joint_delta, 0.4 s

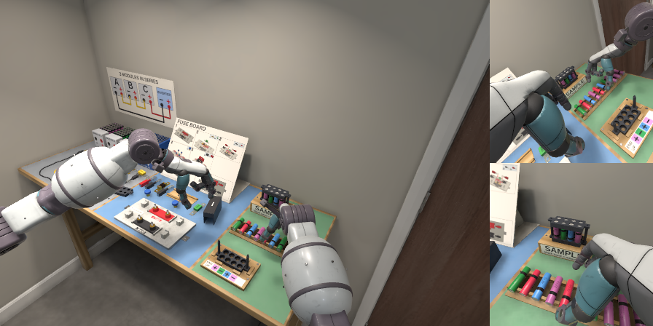R joints 53 23 -46 81 41 -56 46, 821 -11 930, -2 45 -89, 100 2 -1, 56, tips 22 6 153, 22 110 154, 9 54 93. L joints 43 42 -26 110 56 -74 15, 683 197 1063, 1 -19 -98, -91 41 -9, 40, tips 21 -17 153, 21 -99 155, 9 -54 93. Torso joints 558. Base. Camera 144 -287 1622, 75 44 -50, 52 -85 4

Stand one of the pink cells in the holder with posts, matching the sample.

R495481493483482512505486t500505500i500495500m499500500 L500500500500499500500499t500500500i500500500m500500500 B500500500
